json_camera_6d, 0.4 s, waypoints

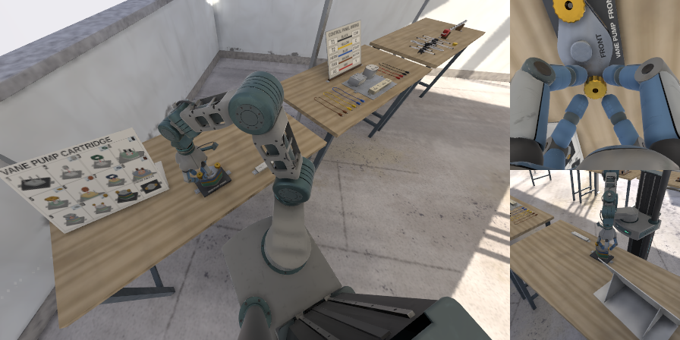R -238 18 723, 0 56 83, -38 77 -52, 32, tips 0 -25 158, 26 0 158, 0 25 158, -25 0 158. Base. Camera 719, 0 -56 -83
{"arm": {"position": [-0.238, 0.018, 0.723], "rotation": [0.927, 0.308, -0.214, -0.375, 0.766, -0.523], "gripper": 0.032, "thumb": [0.000, -0.025, 0.158], "index": [0.026, 0.000, 0.158], "middle": [0.000, 0.025, 0.158], "ring": [-0.025, 0.000, 0.158]}, "base": [0.000, 0.000, 0.000]}

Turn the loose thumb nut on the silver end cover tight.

{"arm": {"position": [-0.237, 0.017, 0.723], "rotation": [0.847, -0.441, 0.297, 0.532, 0.703, -0.472], "gripper": 0.032, "thumb": [0.000, -0.025, 0.157], "index": [0.025, 0.000, 0.158], "middle": [0.000, 0.025, 0.157], "ring": [-0.025, 0.000, 0.158]}, "base": [0.000, 0.000, 0.000]}
